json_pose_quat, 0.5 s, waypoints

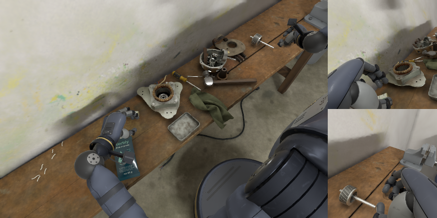R 392 -477 103, 54 -6 -84, 20 -96 20, 11, tips 18 29 106, 18 65 108, 6 43 74, -10 40 66, -21 39 60. L 482 264 126, 8 -57 -82, -66 58 -47, 27, tips 15 -26 125, 24 -67 126, 6 -67 126, -10 -41 66, -21 -39 60. Base. Camera 137 405 783, 41 -33 -85, -66 -75 -3
{"right": {"position": [0.392, -0.477, 0.103], "rotation": [0.067, 0.951, 0.127, 0.273], "gripper": 0.011, "thumb": [0.018, 0.029, 0.106], "index": [0.018, 0.065, 0.108], "middle": [0.006, 0.043, 0.074], "ring": [-0.010, 0.040, 0.066], "little": [-0.021, 0.039, 0.060]}, "left": {"position": [0.482, 0.264, 0.126], "rotation": [0.068, 0.352, -0.887, 0.292], "gripper": 0.027, "thumb": [0.015, -0.026, 0.125], "index": [0.024, -0.067, 0.126], "middle": [0.006, -0.067, 0.126], "ring": [-0.010, -0.041, 0.066], "little": [-0.021, -0.039, 0.060]}, "base": [0.000, 0.000, 0.000]}

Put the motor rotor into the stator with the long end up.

{"right": {"position": [0.416, -0.495, 0.043], "rotation": [0.070, 0.959, 0.075, 0.263], "thumb": [0.018, 0.028, 0.107], "middle": [0.006, 0.043, 0.075]}, "left": {"position": [0.483, 0.264, 0.126], "gripper": 0.026, "little": [-0.021, -0.039, 0.059]}}
